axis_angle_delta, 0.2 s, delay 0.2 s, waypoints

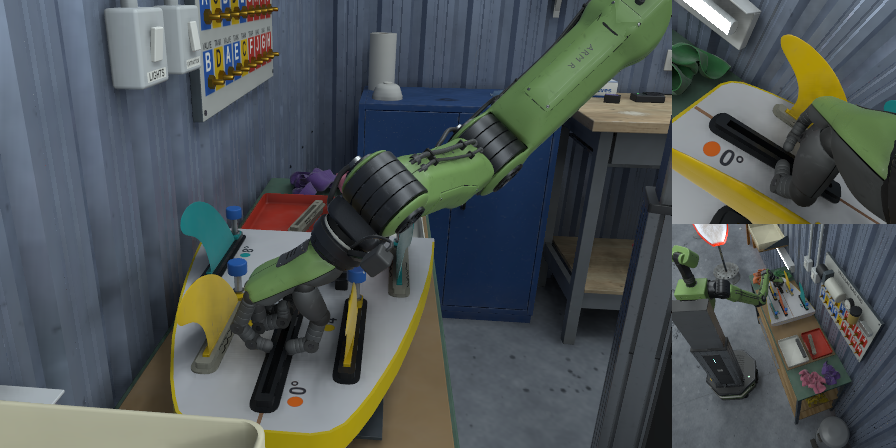R 506 -537 105, -2 -4 -100, 29 -96 3, 6, tips 18 32 107, 18 60 108, 6 45 63, -10 42 56. Base. Camera 1013 -264 485, -86 -35 -36, -38 92 1

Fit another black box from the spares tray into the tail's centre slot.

position: 0.0 0.0 -0.5; rotation: -0.35 0.94 0.03 0.7; gripper: 0.0; thumb: 0.0 0.9 -0.5; index: 0.2 -0.9 -0.4; middle: 0.0 0.0 0.0; ring: 0.0 0.0 0.0
base: 0.0 0.0 0.0
